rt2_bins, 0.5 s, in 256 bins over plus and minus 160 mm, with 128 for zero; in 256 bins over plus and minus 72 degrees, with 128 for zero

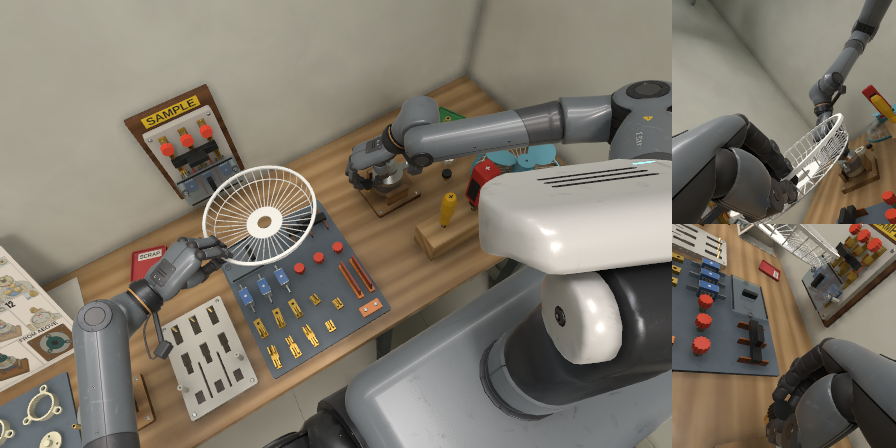R 548 -151 122, 0 -1 -100, 60 80 -1, 16, tips 17 31 123, 25 64 124, 6 63 124, -14 43 56. L 491 209 230, 24 -64 -73, -25 68 -69, 0, tips 17 -42 123, 24 -54 124, 6 -51 124, -14 -43 57. Base. Camera 58 140 928, 47 -18 -87, -50 -86 -9

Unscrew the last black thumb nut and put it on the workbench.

0 106 143 114 128 128 95 251 128 128 128 128 128 128 128 128 128 128 128 128 128 128 128 128 128 128 253 128 128 128 128 128 128 128 128 128 128 128 128 128 128 128
